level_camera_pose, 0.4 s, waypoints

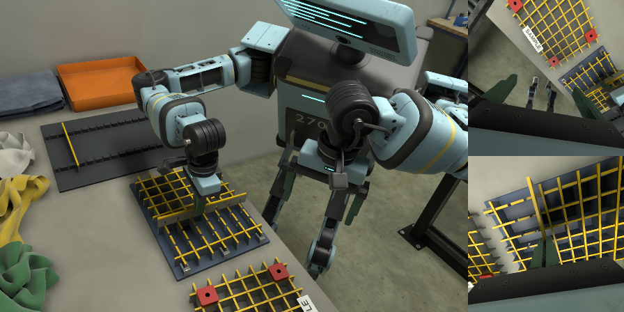R -19 649 626, -1 100 -1, -45 0 89, 3. L 207 473 483, 0 100 0, -91 0 42, 110. Base. Camera 730, 6 61 79, 99 -10 0
R495662406499600499455500589003 L552618371500600500409500542110 B500500500

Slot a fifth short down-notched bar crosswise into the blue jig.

R498663403499600499450501586000
